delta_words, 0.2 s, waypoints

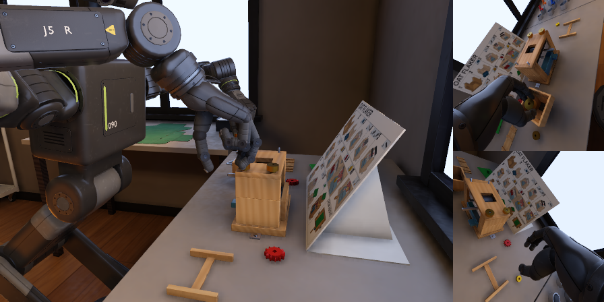R -6 155 475, 1 100 1, 96 -1 28, 40, tips 15 19 124, 24 74 125, 6 74 125, -10 40 66, -21 39 59. L 33 212 931, 0 100 1, -55 -1 84, 19, tips 15 -29 124, 24 -62 126, 6 -63 125, -10 -41 57, -22 -41 51. Base. Camera 377, -1 28 96, 100 2 0

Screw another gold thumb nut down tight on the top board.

R left 1 down 1 near 2 ccw 1 open 1t500500500i500500500m500500500r500500500l499500500 L right 20 up 25 near 39 tipnear 1 ccw 20 close 15t501484495i499508498m500508497r500498499l500500500 B500500500
